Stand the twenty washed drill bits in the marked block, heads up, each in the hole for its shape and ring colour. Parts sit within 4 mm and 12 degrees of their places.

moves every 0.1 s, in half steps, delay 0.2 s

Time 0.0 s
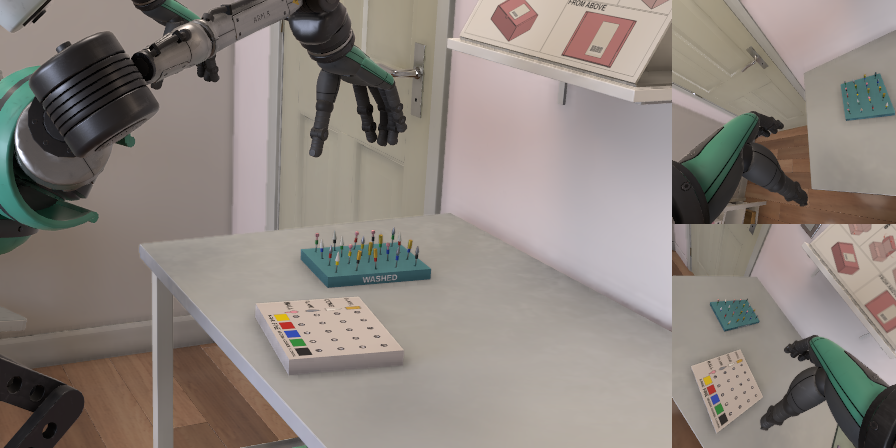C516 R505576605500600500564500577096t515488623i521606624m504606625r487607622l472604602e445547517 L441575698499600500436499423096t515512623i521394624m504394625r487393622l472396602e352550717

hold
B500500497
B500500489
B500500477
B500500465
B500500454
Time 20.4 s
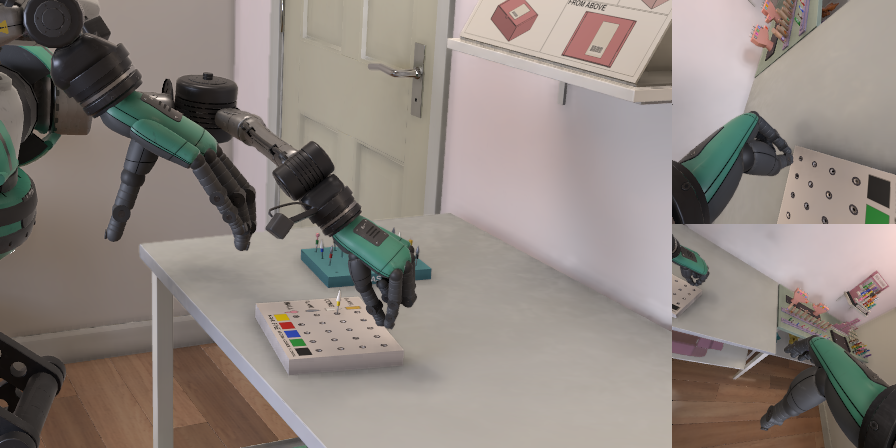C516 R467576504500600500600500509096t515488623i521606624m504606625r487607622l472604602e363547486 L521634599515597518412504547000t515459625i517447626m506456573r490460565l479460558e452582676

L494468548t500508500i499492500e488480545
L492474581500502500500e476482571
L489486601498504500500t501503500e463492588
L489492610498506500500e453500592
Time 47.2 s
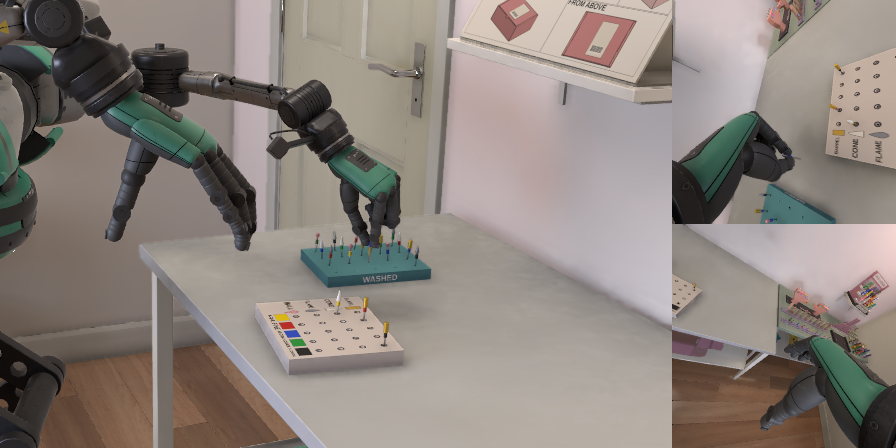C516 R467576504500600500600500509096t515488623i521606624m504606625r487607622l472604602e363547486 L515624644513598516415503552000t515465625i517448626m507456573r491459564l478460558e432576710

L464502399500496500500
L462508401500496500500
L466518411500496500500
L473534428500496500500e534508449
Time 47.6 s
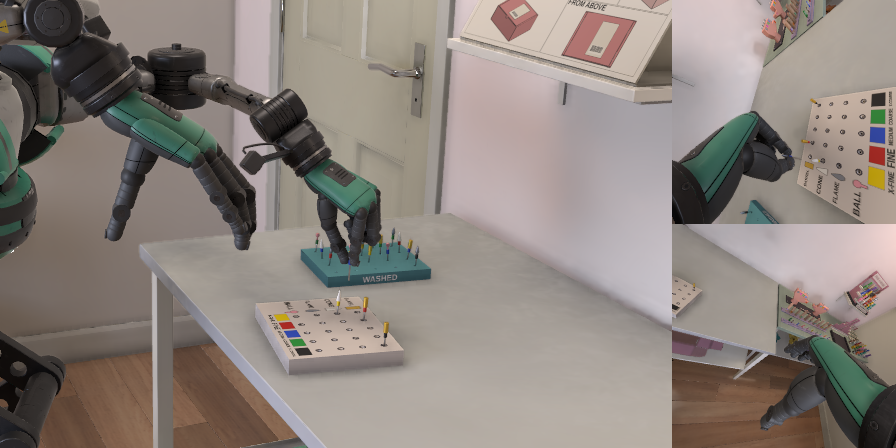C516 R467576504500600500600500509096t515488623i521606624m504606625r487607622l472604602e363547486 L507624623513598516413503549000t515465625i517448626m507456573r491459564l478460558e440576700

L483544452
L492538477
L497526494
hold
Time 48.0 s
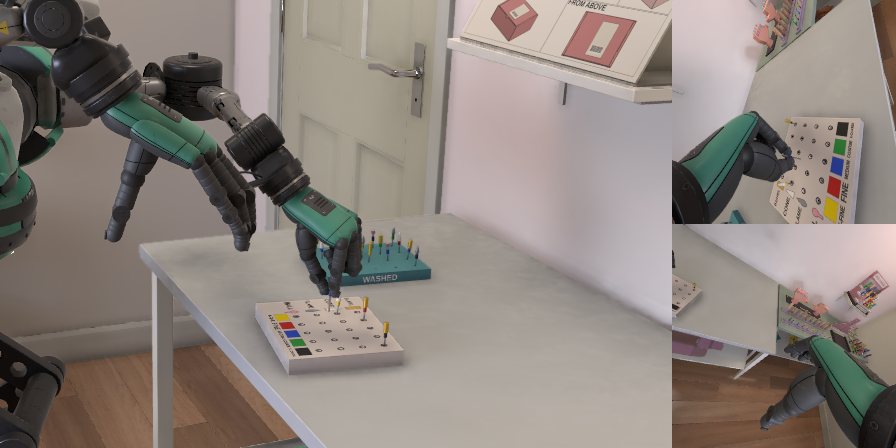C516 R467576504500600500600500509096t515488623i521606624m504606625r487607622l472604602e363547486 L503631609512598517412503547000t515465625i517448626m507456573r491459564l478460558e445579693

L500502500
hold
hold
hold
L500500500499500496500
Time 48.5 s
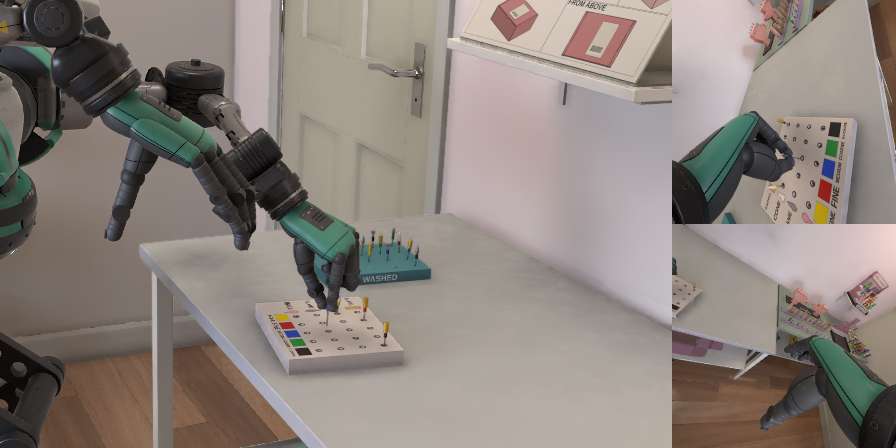C516 R467576504500600500600500509096t515488623i521606624m504606625r487607622l472604602e363547486 L502634609512598517412503547000t515465625i517448626m507456573r491459564l478460558e445580693

L502502500499500494500
L502506500
L500508500
L500510500
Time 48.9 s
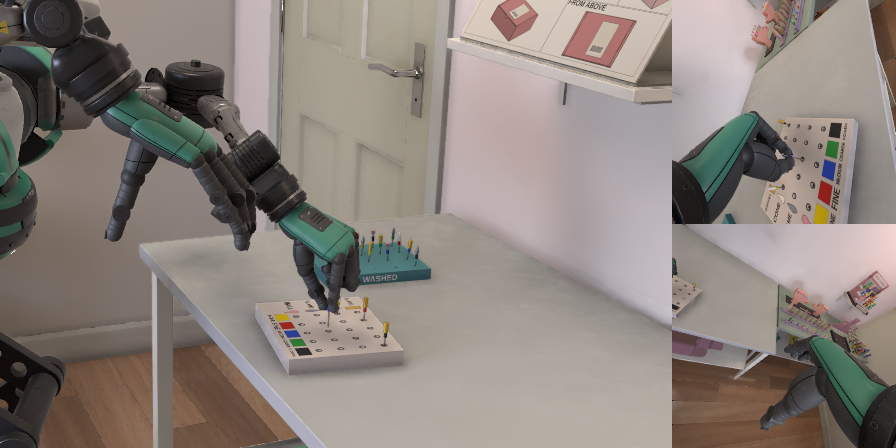C516 R467576504500600500600500509096t515488623i521606624m504606625r487607622l472604602e363547486 L503634609515598516412506547000t515465625i517448626m507456573r491459564l478460558e445580693

L500510500
L500514500
L500514500
L500510500
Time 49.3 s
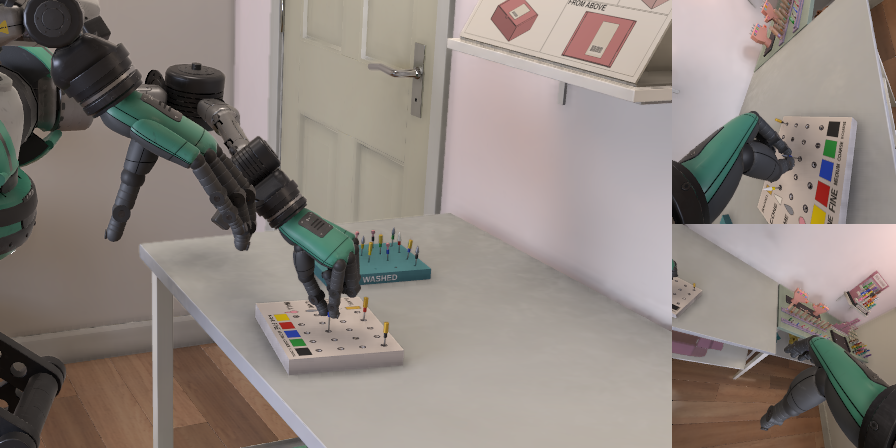C516 R467576504500600500600500509096t515488623i521606624m504606625r487607622l472604602e363547486 L503637609515598516412506547000t515465625i517448626m507456573r491459564l478460558e445582693

hold
hold
L498498500500500498500
hold
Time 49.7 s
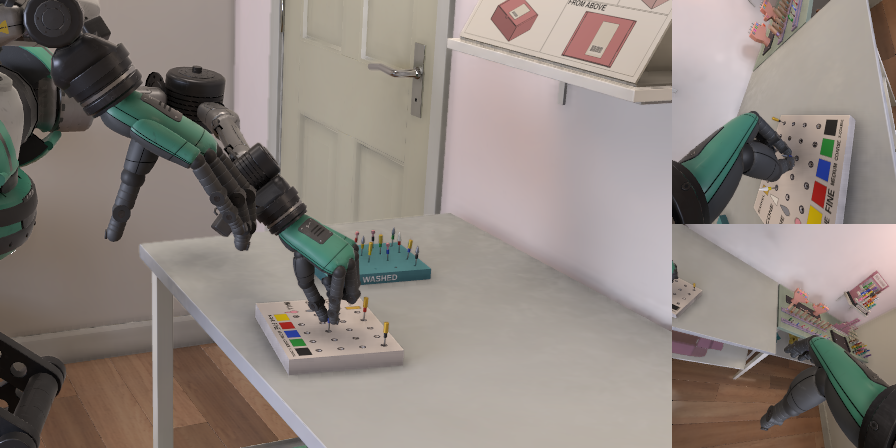C516 R467576504500600500600500509096t515488623i521606624m504606625r487607622l472604602e363547486 L503638609515598516412506547000t515465625i517448626m507456573r491459564l478460558e445582693

L500500500
hold
Lt500499500i500499500
Lt500501500
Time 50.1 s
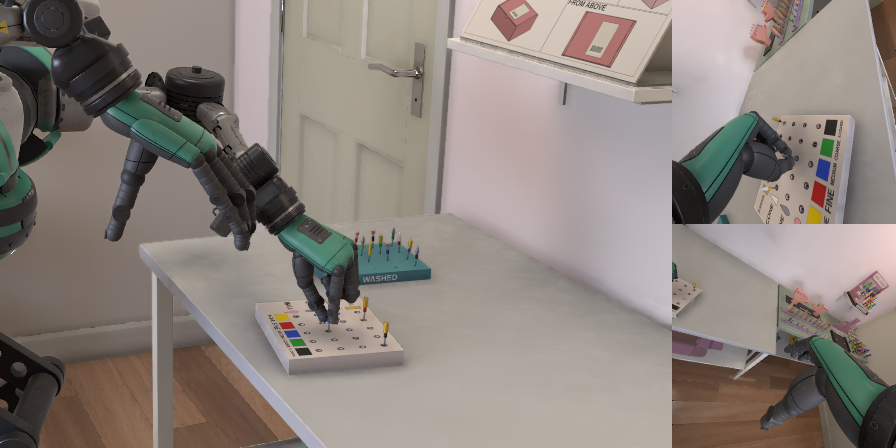C516 R467576504500600500600500509096t515488623i521606624m504606625r487607622l472604602e363547486 L503638609516597516412506547000t515465625i517448626m507456573r491459564l478460558e445582693

Lt500502500i500498501
Lt500502500i499496501
Lt500502500i499495501
Lt500505500i498491501
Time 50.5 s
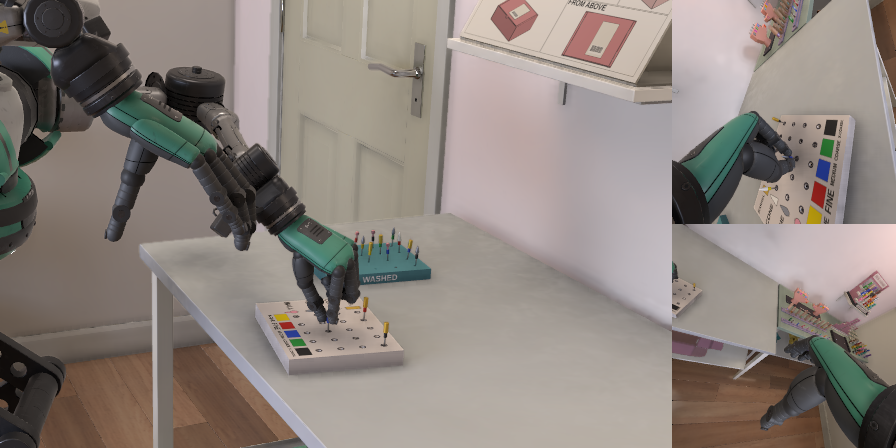C516 R467576504500600500600500509096t515488623i521606624m504606625r487607622l472604602e363547486 L503638609516597516412506547000t515467625i517449625m507456573r491459564l478460558e445582693

Lt501503499i499490500m500500501r500500501l500500501
Lt501501500
Lt500497500
Lt500497500i500498499m500500501r500500501
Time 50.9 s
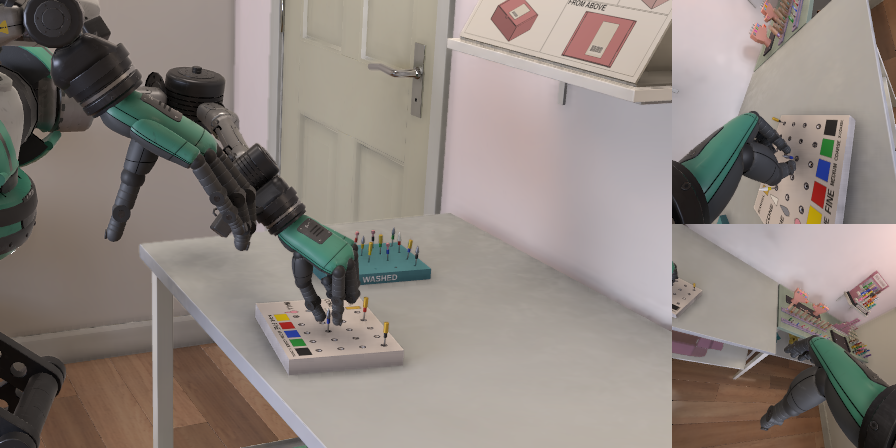C516 R467576504500600500600500509096t515488623i521606624m504606625r487607622l472604602e363547486 L503638609516597516412506547007t515471624i516441626m507456573r491459565l478460559e445582693

hold
L500496500
L500482500
L501468504
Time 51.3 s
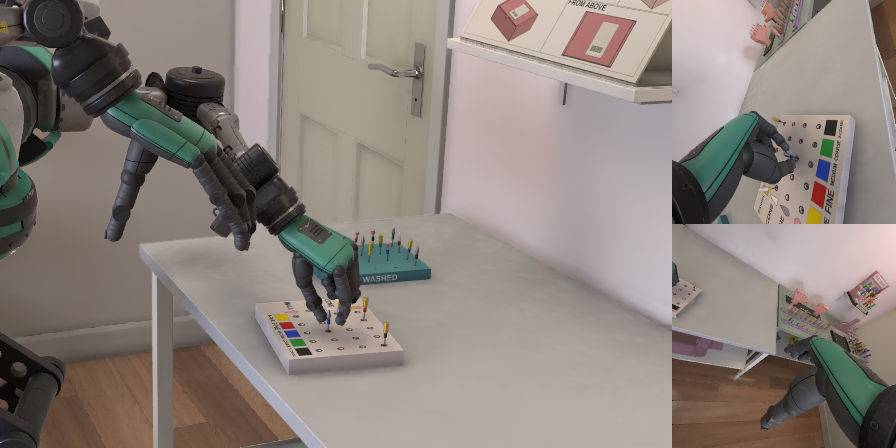C516 R467576504500600500600500509096t515488623i521606624m504606625r487607622l472604602e363547486 L503638609516597516412506547005t515468624i516439625m507456574r491459566l478460559e445582693

L508454521e493472516
L518450544500500502500
L531462570500502502500
L540482588500504502500
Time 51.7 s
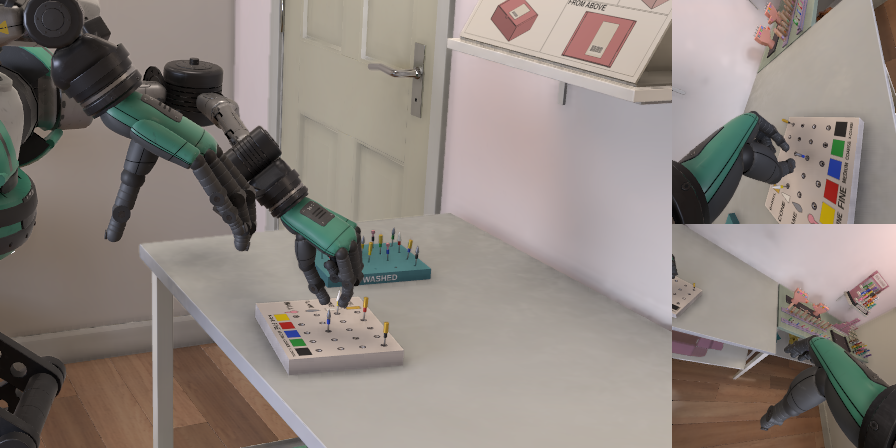C516 R467576504500600500600500509096t515488623i521606624m504606625r487607622l472604602e363547486 L504631612516597516412507547005t515468624i516439625m507456574r491459566l478460559e445579694

L546494598500504502500
L546500598500504502500e465496543
L546500598500506502500
L546498598501506504500
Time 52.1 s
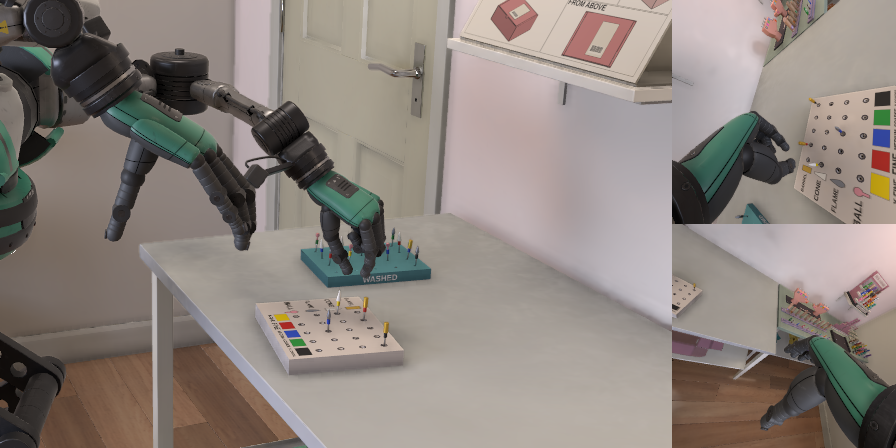C516 R467576504500600500600500509096t515488623i521606624m504606625r487607622l472604602e363547486 L513627632514598516413505550005t515468624i516439625m507456574r491459566l478460559e436577706

L544498598501506504500
L543500596500504502500
L543500596500504502500
L545500596502504502500e489498508
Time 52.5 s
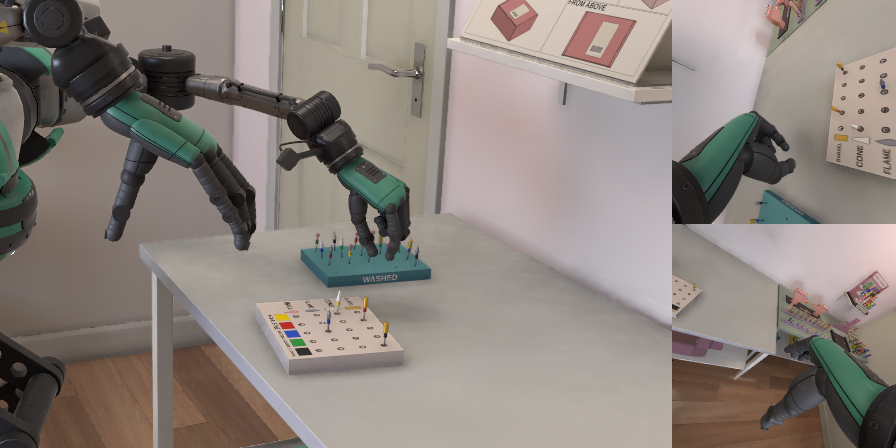C516 R467576504500600500600500509096t515488623i521606624m504606625r487607622l472604602e363547486 L522627652513598515415503553005t515468624i516439625m507456574r491459566l478460559e431578711

L546498598502506502500e496498503
L543498596e504502497
L538510587500504502500e505510495
L533514571e510510490
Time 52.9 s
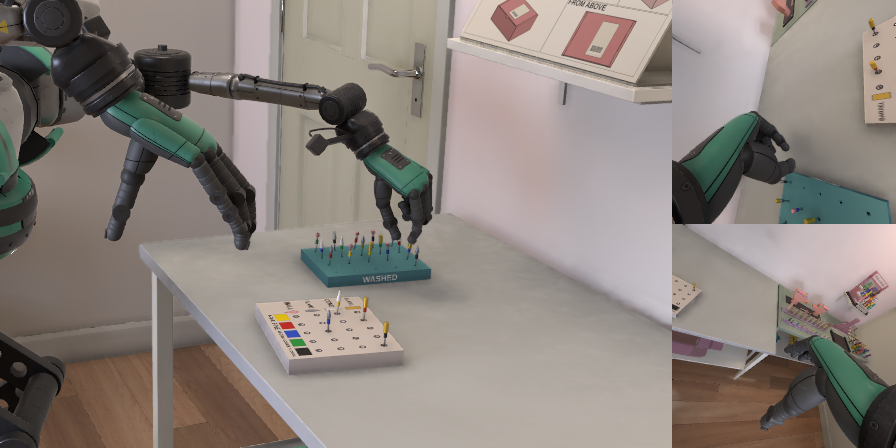C516 R467576504500600500600500509096t515488623i521606624m504606625r487607622l472604602e363547486 L532627673511598516417501556005t515468624i516439625m507456574r491459566l478460559e430578712

L522522547
L512520522
L503516508
hold
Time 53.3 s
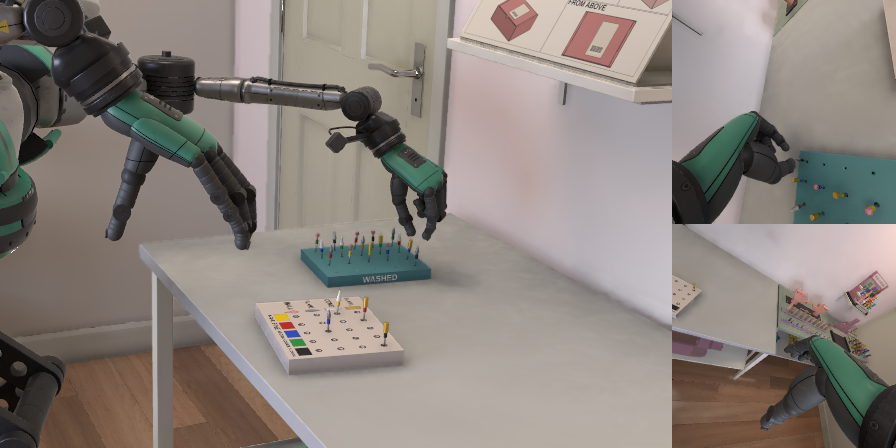C516 R467576504500600500600500509096t515488623i521606624m504606625r487607622l472604602e363547486 L537631683511598515418500557005t515468624i516439625m507456574r491459566l478460559e432580710

hold
L498498500
hold
hold
hold
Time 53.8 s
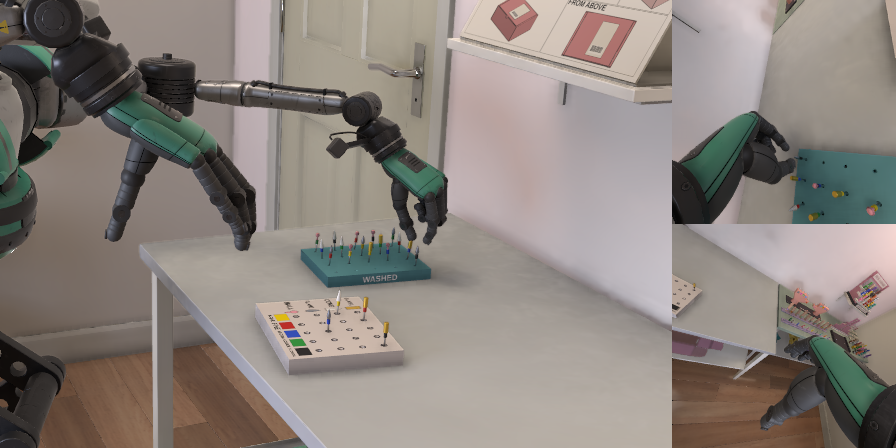C516 R467576504500600500600500509096t515488623i521606624m504606625r487607622l472604602e363547486 L537632684511598516418500557005t515468624i516439625m507456574r491459566l478460559e432581710

L498518500
L496536501
L496538501
L498524502
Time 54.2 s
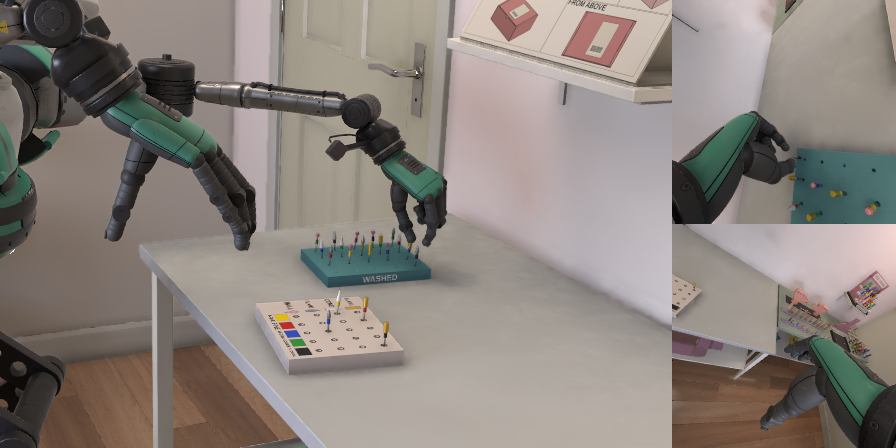C516 R467576504500600500600500509096t515488623i521606624m504606625r487607622l472604602e363547486 L536636684511598516418500557005t515468624i516439625m507456574r491459566l478460559e431582710

L500510500
L500502500
hold
hold
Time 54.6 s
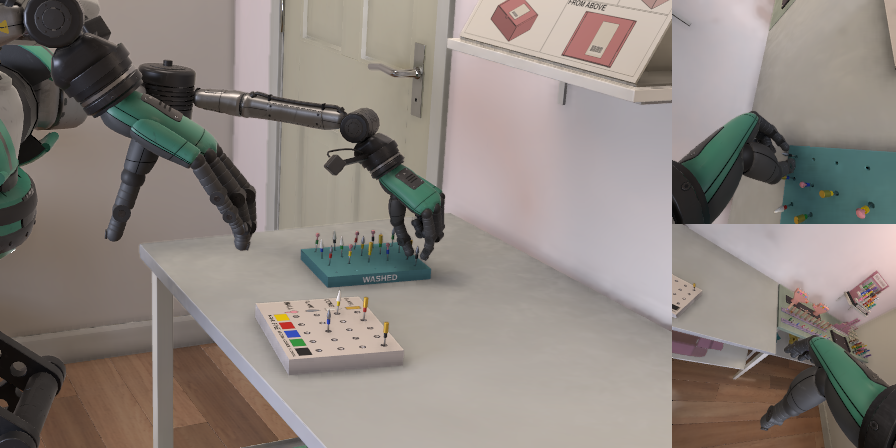C516 R467576504500600500600500509096t515488623i521606624m504606625r487607622l472604602e363547486 L536639684511598516418500557005t515468624i516439625m507456574r491459566l478460559e431583710

Lt500495500i500504500
hold
Lt500495500i500504500
Lt500495500i501504500
Lt500496500i501504500
Li501505500
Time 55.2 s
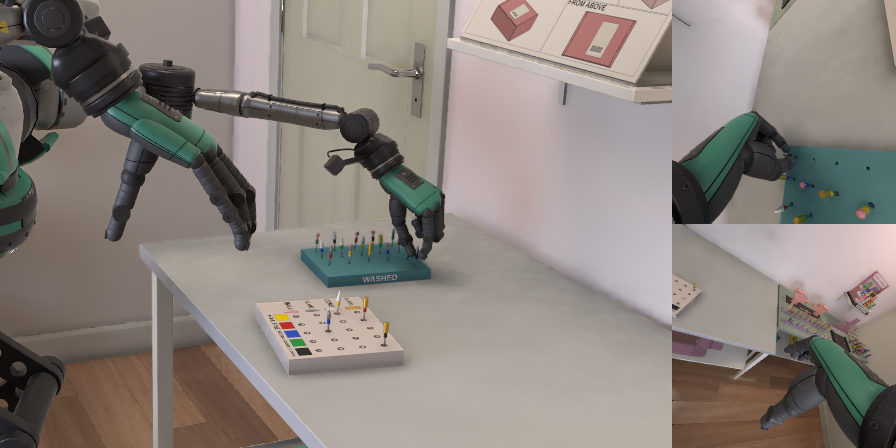C516 R467576504500600500600500509096t515488623i521606624m504606625r487607622l472604602e363547486 L536639684511598516418500557000t515463624i516443625m507456574r491459566l478460559e431583710

Lt500499499i500501499m500500499
Lr499500499l501500499
hold
Lm500500499
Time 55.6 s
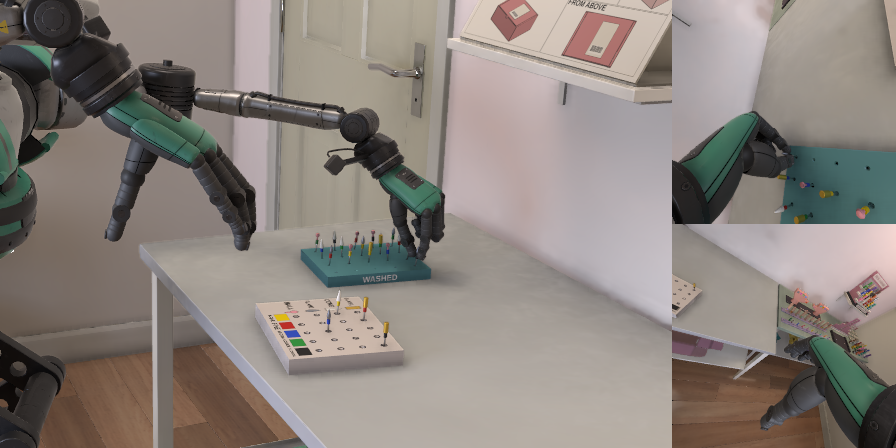C516 R467576504500600500600500509096t515488623i521606624m504606625r487607622l472604602e363547486 L536639684511598516418500557000t515462625i516445626m507456574r491459566l478460559e431583710

Lr500500499
hold
hold
L496496501496500490500
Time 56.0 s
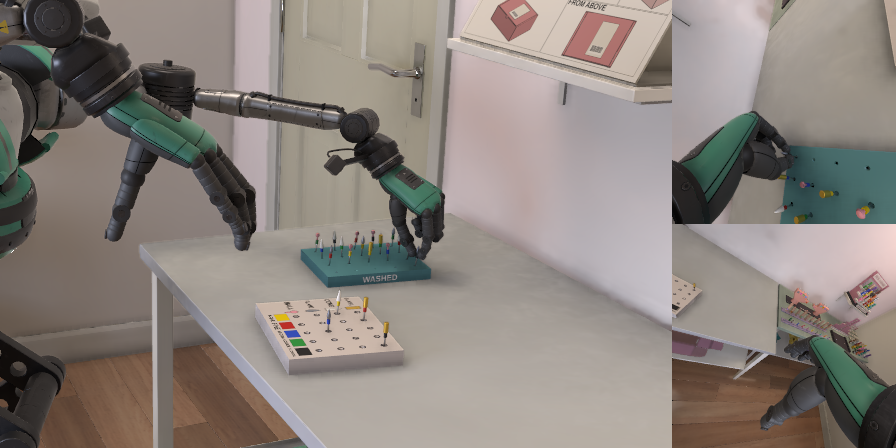C516 R467576504500600500600500509096t515488623i521606624m504606625r487607622l472604602e363547486 L536639684511598516418500557000t515462624i516444625m507456573r490459565l479460558e431583710

L492490503493500483500
L492478503494500487500
L496462499
L495442485500500498500
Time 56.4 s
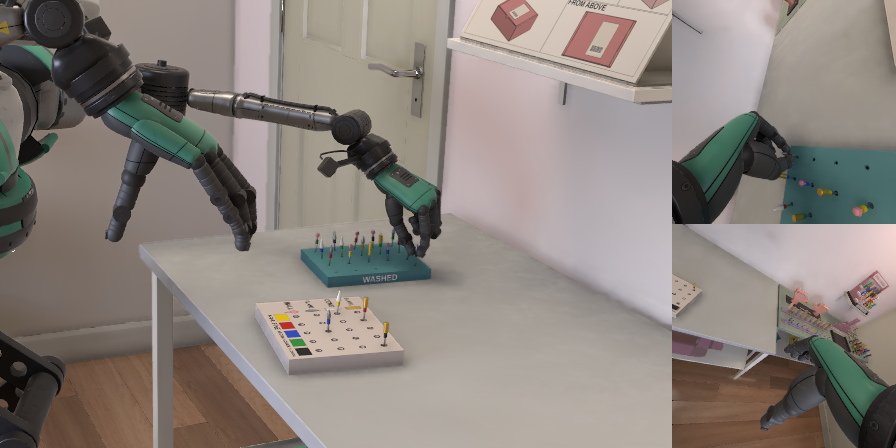C516 R467576504500600500600500509096t515488623i521606624m504606625r487607622l472604602e363547486 L535637684519597513418509557000t515462624i516444625m507456573r490459564l479460558e427584714

L490432465e499468504
L478444435500498500500
L468466410
L464486397500496500500
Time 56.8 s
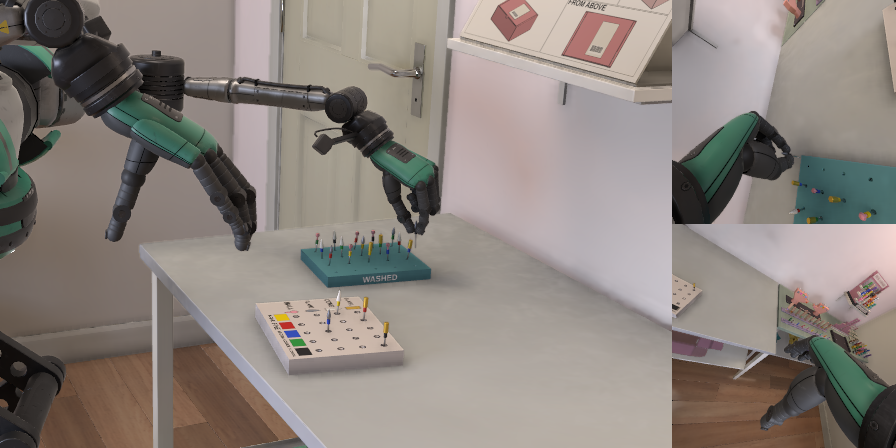C516 R467576504500600500600500509096t515488623i521606624m504606625r487607622l472604602e363547486 L533625677520597512418510556000t515462624i516444625m507456573r490459564l479460558e426579715

L465496392500496500500
L465500392500496500500
L465500392500496500500e526492477
L463500393498496500500e530490472
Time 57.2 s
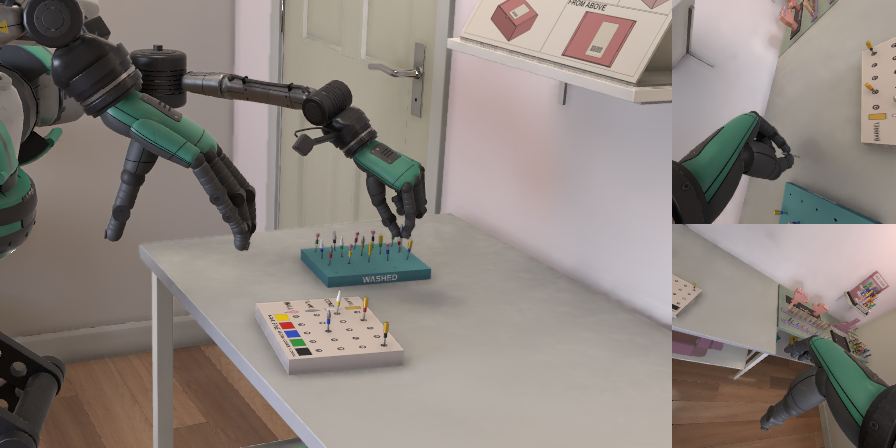C516 R467576504500600500600500509096t515488623i521606624m504606625r487607622l472604602e363547486 L526623655520597513416510554000t515462624i516444625m507456573r490459564l479460558e429578713

L463498393498496500500e535494465
L463500393500496500500e539498459
L464500390500494500500t501499500e542498452
L464500390e543500446
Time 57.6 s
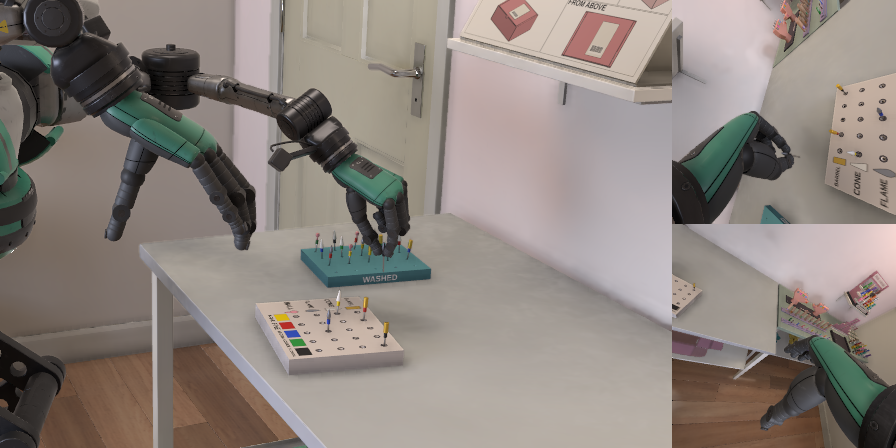C516 R467576504500600500600500509096t515488623i521606624m504606625r487607622l472604602e363547486 L518623633520597513415510551000t515462624i516444625m507456573r490459564l479460558e436576706

L465498392500496498500e542498440
L463502393500496498500t500499500e541500434
L464508397e539502430
L468526410498498500500e533512433
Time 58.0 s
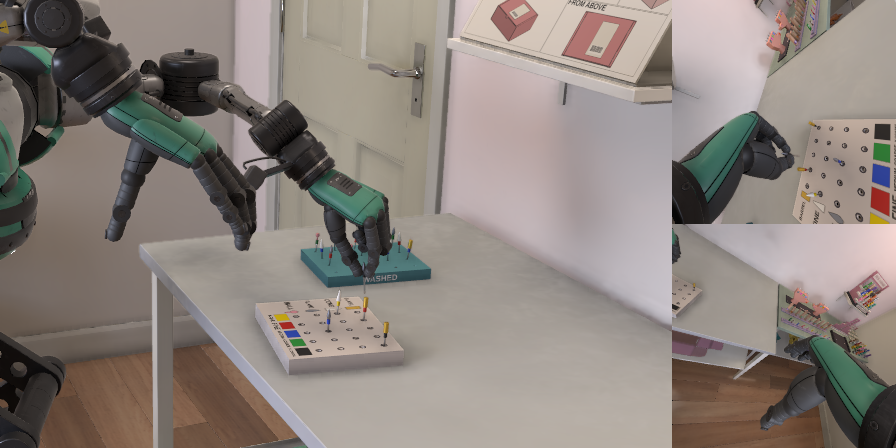C516 R467576504500600500600500509096t515488623i521606624m504606625r487607622l472604602e363547486 L511623610520597514413511548000t516462624i516444625m507456573r490459564l479460558e445576693

L475542429498498500500
L487544460500498500500
L495536485
L498520498
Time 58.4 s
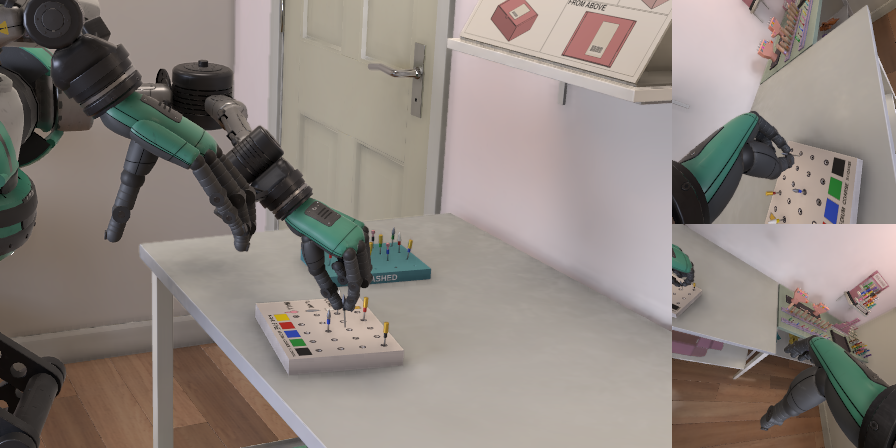C516 R467576504500600500600500509096t515488623i521606624m504606625r487607622l472604602e363547486 L506631595520597514412511547000t516462625i516444625m507456573r490459564l479460558e450580682

hold
L500500500
hold
hold
hold
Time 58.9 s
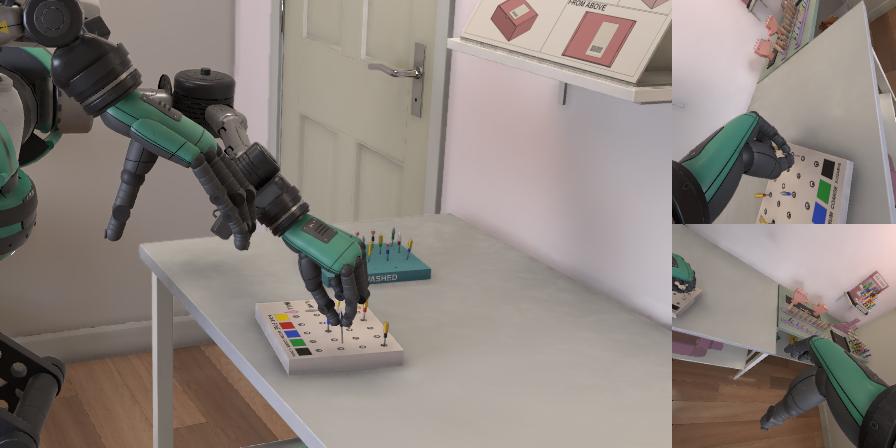C516 R467576504500600500600500509096t515488623i521606624m504606625r487607622l472604602e363547486 L506633595520597514412511547000t516462625i516444625m507456573r490459564l479460558e451581681

L502502502504500511500
L506506501507500519500
L504506499507500515500
L502506498
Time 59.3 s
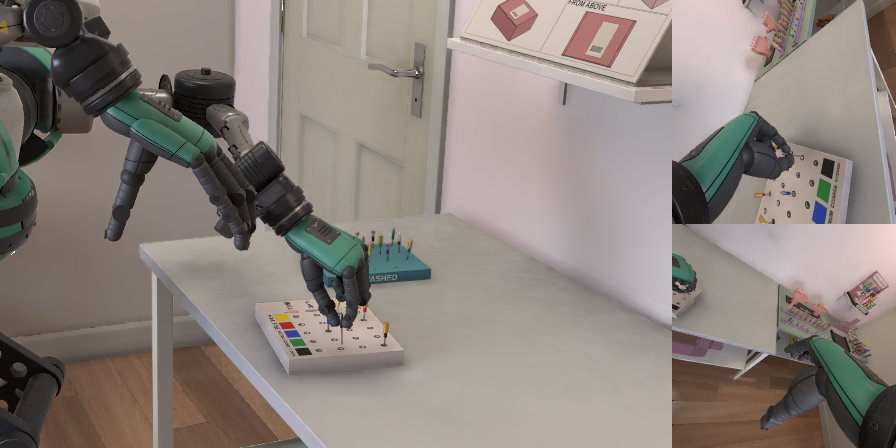C516 R467576504500600500600500509096t515488623i521606624m504606625r487607622l472604602e363547486 L507634595513598517412504547000t516462625i516444625m507456573r490459564l479460558e451581679

L500506500
L498510500
L498514500
L500516500
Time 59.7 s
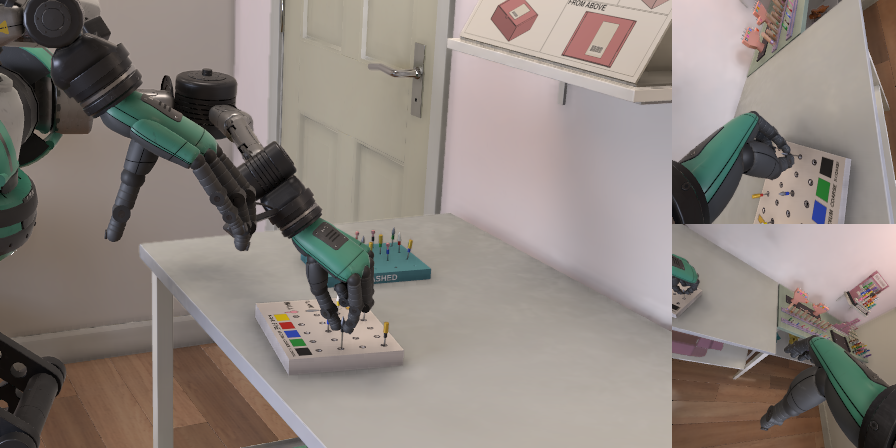C516 R467576504500600500600500509096t515488623i521606624m504606625r487607622l472604602e363547486 L507636595511598518412501547000t516462625i516444625m507456573r490459564l479460558e452581678

hold
hold
hold
hold
